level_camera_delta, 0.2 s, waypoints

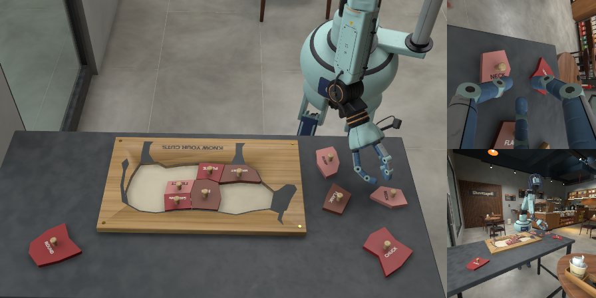R 426 1121 922, 39 61 -70, -60 -41 -69, 29, tips 0 -23 147, 20 11 147, -20 11 147. Base. Camera 1194, 0 74 67, 100 0 0

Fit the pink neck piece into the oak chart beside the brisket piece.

R528509499501494500499t500500500i500500500m499500500 B500500500
